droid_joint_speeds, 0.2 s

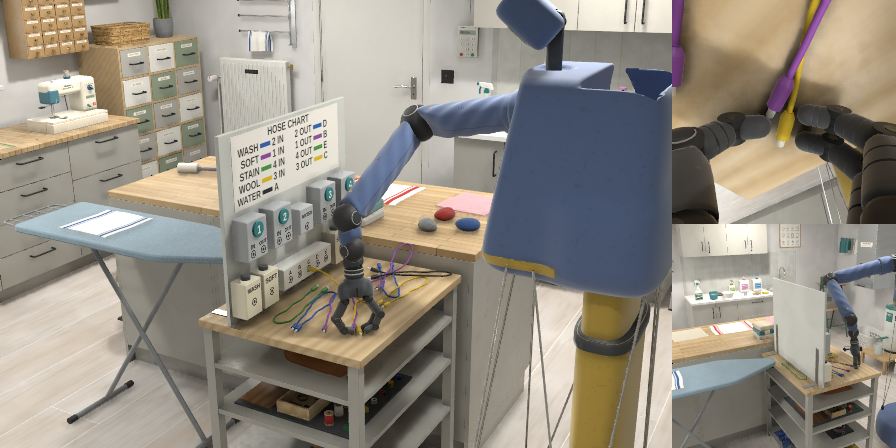R joints 80 21 -120 99 -55 -7 -61, 617 -23 4, -12 8 -99, -68 -73 2, 24, tips 0 -24 159, 15 22 160, -15 23 160. Torso joints 893. Base. Camera -516 1993 1134, 49 -81 -32, -86 -51 -2

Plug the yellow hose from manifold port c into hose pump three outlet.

[-0.01, 0.02, -0.01, -0.05, 0.01, 0.02, -0.06, 0.90, 0.000, 0.010, 0.000, 0.000, -0.012, -0.002, 0.000, -0.010, 0.000, 0.000, 0.000, 0.000, 0.00]
